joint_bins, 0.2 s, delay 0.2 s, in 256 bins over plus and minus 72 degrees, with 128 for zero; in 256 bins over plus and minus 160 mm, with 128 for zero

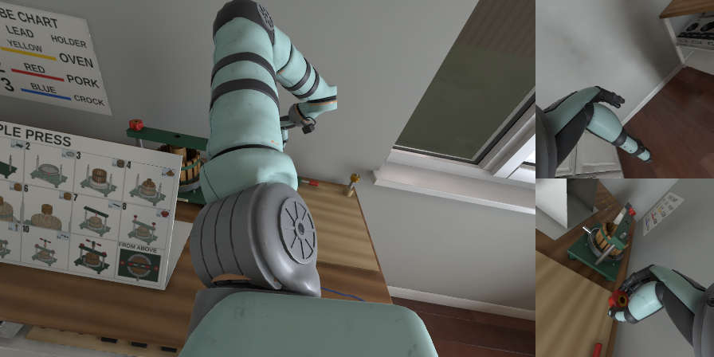R joints 142 87 90 89 -64 -100 -102, 66 -693 986, 0 -1 -100, 96 -28 0, 28, tips 14 18 105, 18 59 105, 3 59 105. L joints -15 92 49 125 115 -93 62, 395 396 1073, 0 0 -100, -100 0 0, 81, tips 13 10 103, 18 -89 104, 3 -89 105. Torso joints 210. Base. Head -85 38. Camera 86 -87 1344, -3 -78 -62, -98 -9 16

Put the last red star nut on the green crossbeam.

129 123 132 125 123 123 129 43 128 128 128 128 128 128 128 128 128 128 128 128 128 128 128 128 255 128 128 128 128 128 128 128 128 128 128 128 128 128 128 128
